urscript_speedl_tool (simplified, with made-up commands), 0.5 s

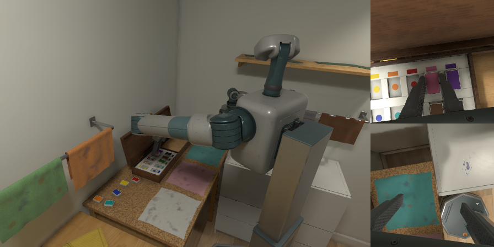R 336 695 1353, 0 100 0, 75 0 -66, 128. L -168 831 1230, -24 97 10, 39 0 92, 29. Base. Camera 910, 2 44 90, 100 -4 0

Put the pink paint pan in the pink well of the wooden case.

right: speedl(in_tool([0.000, 0.000, 0.000, 0.00, 0.00, 0.00]), a=5)
right: rq_move(0)
left: speedl(in_tool([-0.007, 0.000, 0.016, 0.00, 0.02, 0.02]), a=5)
left: rq_move(202)
set_base([0.000, 0.000, 0.000])
